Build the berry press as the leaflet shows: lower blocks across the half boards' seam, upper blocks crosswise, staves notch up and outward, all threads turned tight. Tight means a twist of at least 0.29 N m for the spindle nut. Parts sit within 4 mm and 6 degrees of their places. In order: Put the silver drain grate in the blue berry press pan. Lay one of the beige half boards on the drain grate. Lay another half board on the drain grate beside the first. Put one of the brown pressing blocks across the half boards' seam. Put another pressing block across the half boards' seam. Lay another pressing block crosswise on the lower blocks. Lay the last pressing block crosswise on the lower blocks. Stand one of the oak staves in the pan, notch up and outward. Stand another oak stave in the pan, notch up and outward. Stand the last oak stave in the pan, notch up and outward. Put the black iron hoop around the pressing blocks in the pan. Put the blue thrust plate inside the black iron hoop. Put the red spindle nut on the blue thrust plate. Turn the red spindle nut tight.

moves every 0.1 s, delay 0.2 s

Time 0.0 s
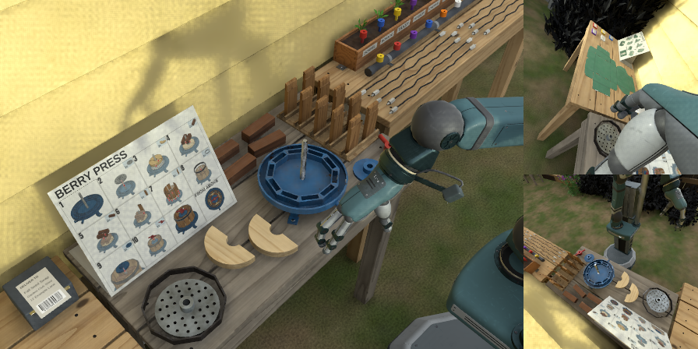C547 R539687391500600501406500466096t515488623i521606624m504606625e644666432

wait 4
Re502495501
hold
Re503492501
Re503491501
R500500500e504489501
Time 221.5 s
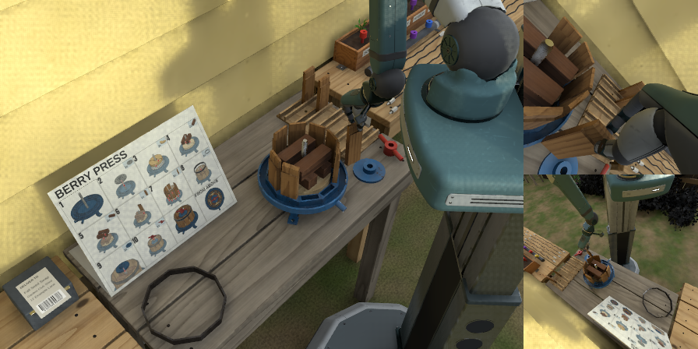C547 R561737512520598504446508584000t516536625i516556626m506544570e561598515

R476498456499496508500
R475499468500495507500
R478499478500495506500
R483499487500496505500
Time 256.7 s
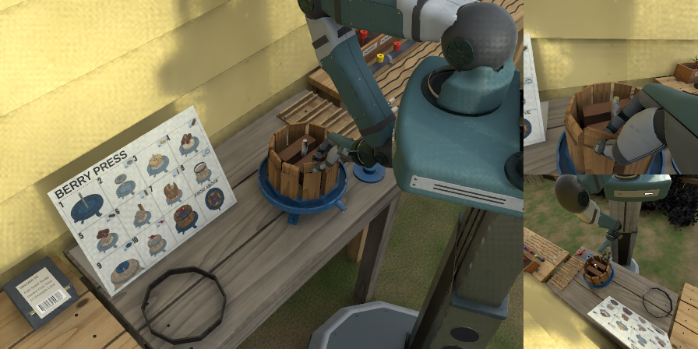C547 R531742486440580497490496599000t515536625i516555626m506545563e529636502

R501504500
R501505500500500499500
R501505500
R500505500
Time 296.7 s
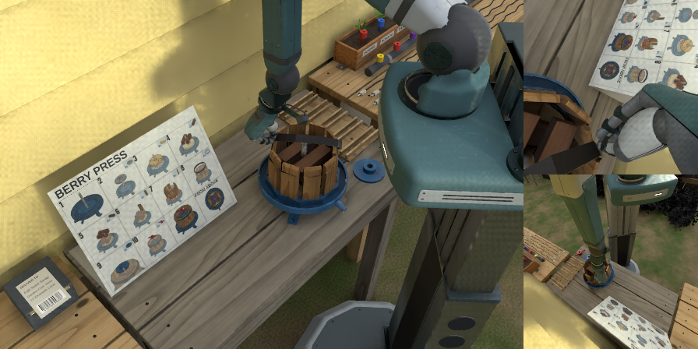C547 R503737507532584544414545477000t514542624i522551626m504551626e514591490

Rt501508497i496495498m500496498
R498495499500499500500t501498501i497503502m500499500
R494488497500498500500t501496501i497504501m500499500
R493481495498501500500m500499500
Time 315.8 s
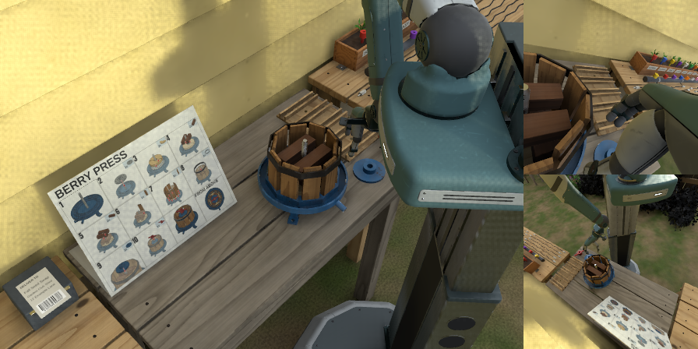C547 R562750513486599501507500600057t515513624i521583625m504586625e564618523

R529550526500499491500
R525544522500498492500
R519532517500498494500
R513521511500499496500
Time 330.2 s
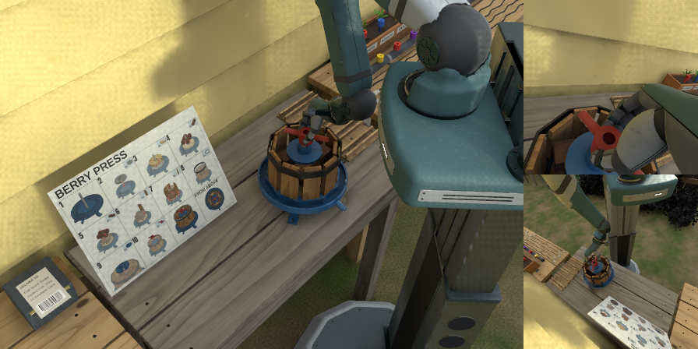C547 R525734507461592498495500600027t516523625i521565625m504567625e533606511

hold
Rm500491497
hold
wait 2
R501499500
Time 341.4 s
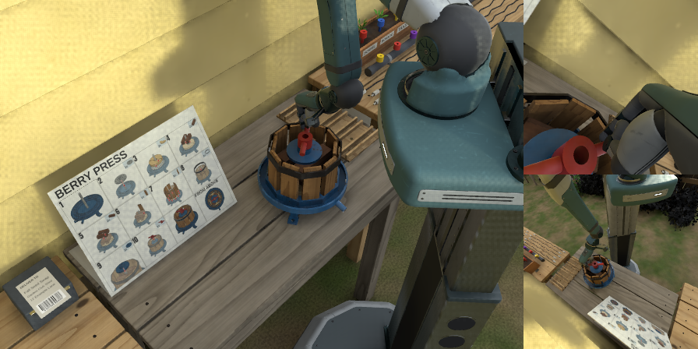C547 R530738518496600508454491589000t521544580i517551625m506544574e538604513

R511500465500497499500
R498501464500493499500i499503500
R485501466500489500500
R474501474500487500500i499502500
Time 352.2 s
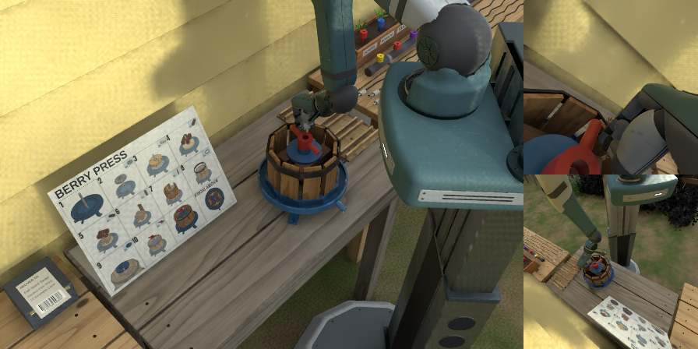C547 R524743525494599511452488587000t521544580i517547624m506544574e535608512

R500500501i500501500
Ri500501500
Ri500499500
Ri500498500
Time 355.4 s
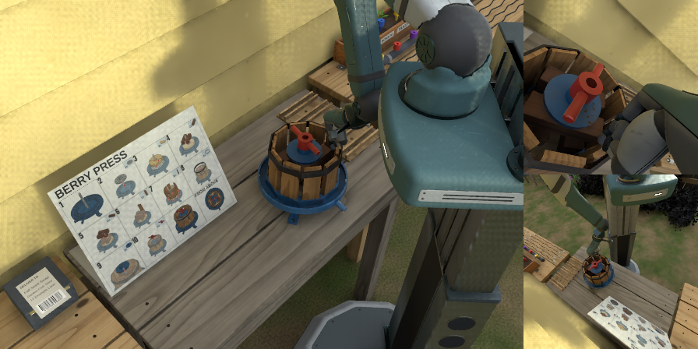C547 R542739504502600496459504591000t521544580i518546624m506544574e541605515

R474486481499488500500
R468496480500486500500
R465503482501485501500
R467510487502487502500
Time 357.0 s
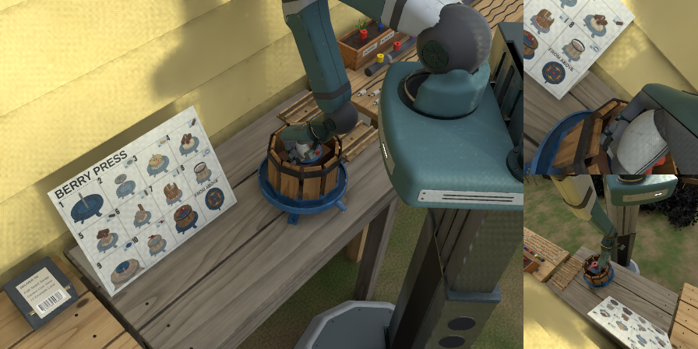C547 R518743491500600500430500571000t521544580i518546624m506544574e516610498

hold
hold
hold
Ri500501500
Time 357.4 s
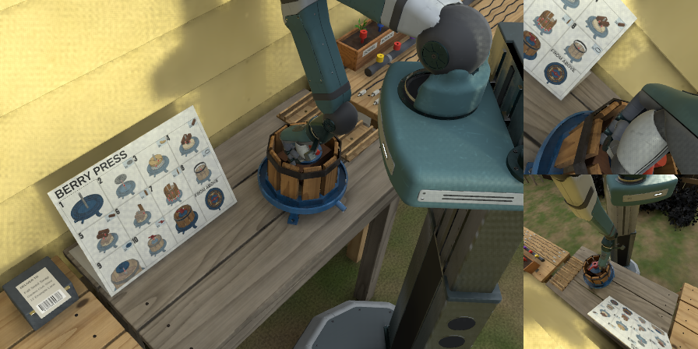C547 R518743491500600500429500571000t521544580i517547624m506544574e516610498

R500498502500501500500
R501495506500502500500
R502487508499503499500
R501476507498502498500i500502501
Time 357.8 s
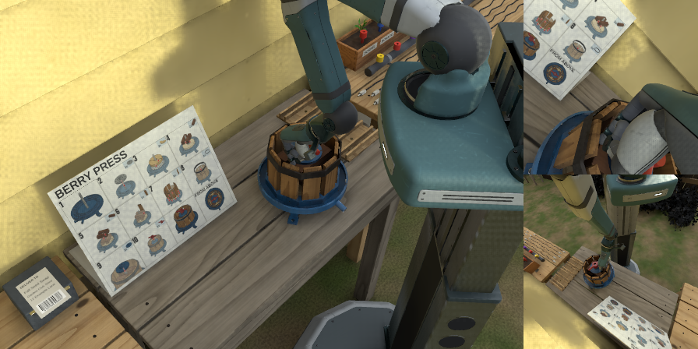C547 R518742492500600500430500571000t521544580i518546624m506544574e516608499

R500466507496502497500
R501458508495502495500
R502453511493503493500
R503450514492504492500
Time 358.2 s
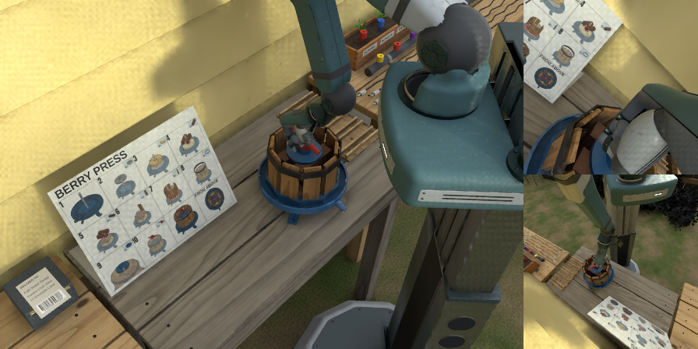C547 R518727495506600494433508574000t521544580i518548625m506544574e522590497

R504450515491504492500
R504450514491504492500
R503458512492503494500
R502471509495502496500
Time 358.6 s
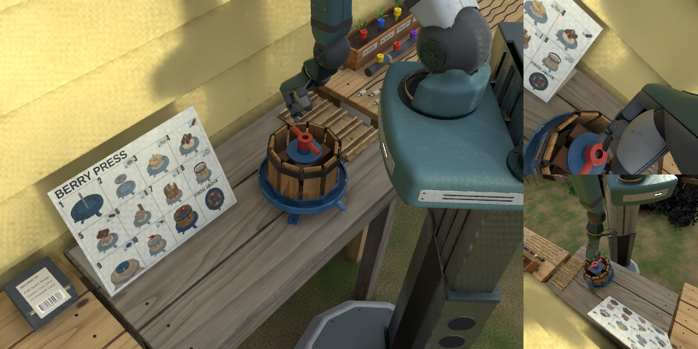C547 R520709500514597483438523575000t521544580i518548625m506544574e536563486

R501484506497501497500
R500493504
hold
R500500500
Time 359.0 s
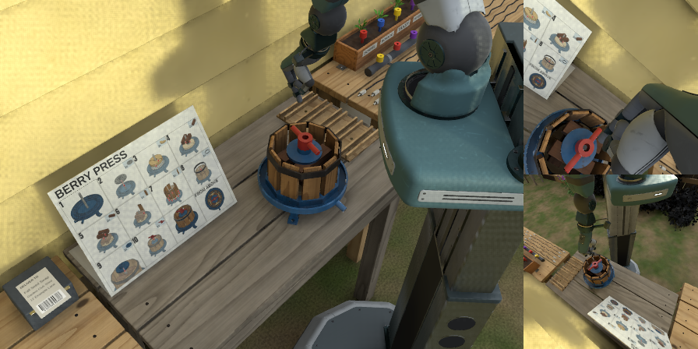C547 R521700502518596477441529575000t521544580i518548625m506544574e542555480

hold
Rt500500502i499503501
Rt499499515i498517504m499501511
Rt497483537i500532504m498509531
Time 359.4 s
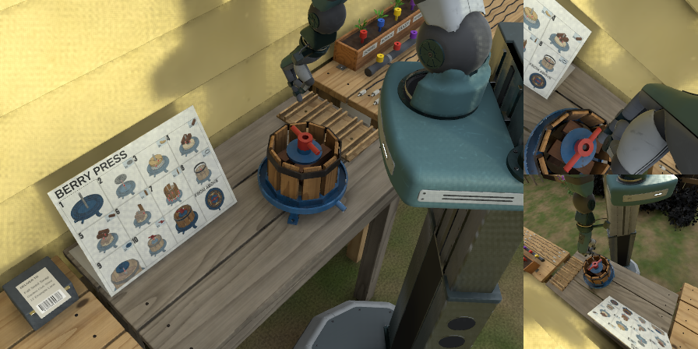C547 R521700502518596477441529575000t521544582i517550625m506544575e542555480

Rt495455540i503548499m498537546
Rt496449525i504536497m498559536
Rt498462506i504524496m500551517
Rt499482498i502515496m500524502
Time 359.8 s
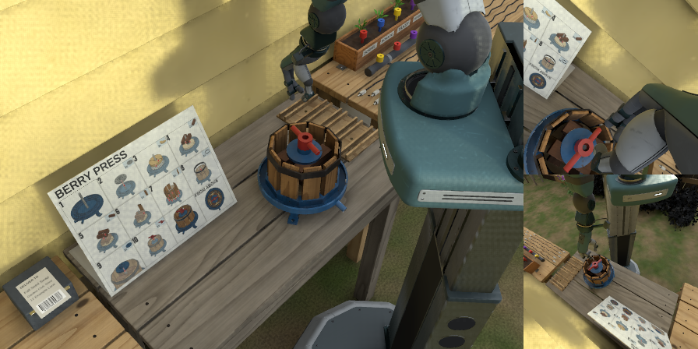C547 R521700502518596477441529575076t516500625i519593628m504589625e542555480

Rt499492499m500509500
Rm500504500
hold
hold
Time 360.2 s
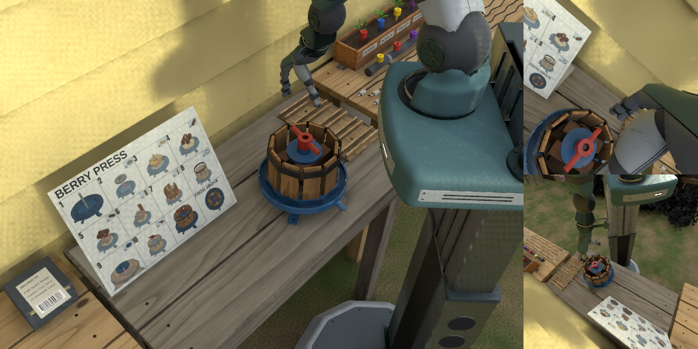C547 R521700502518596477441529575096t515488623i521602625m504605626e542555480

hold
hold
hold
hold
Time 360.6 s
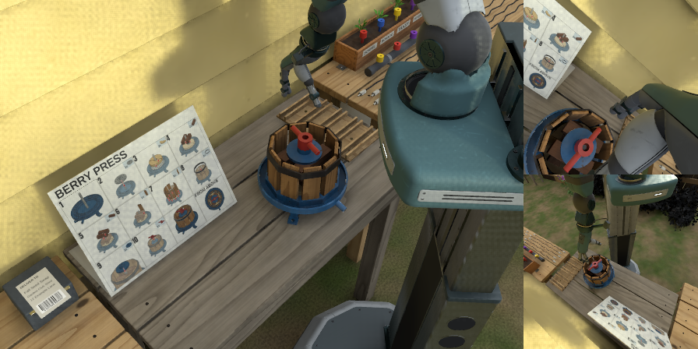C547 R521700502518596477441529575096t515488623i521602625m504606626e542555480

hold
hold
hold
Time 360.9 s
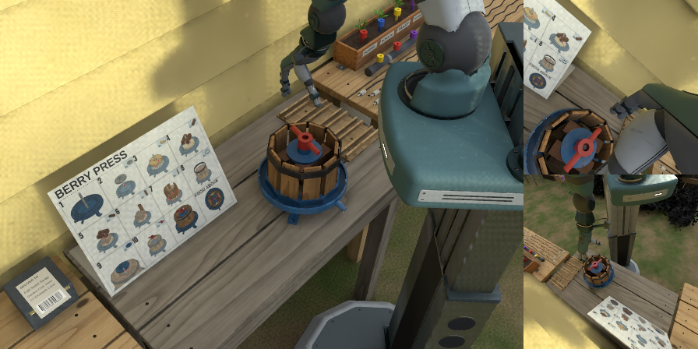C547 R521700502518596477441529575096t515488623i521602625m504606626e542555480

hold
hold
hold
hold
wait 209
done
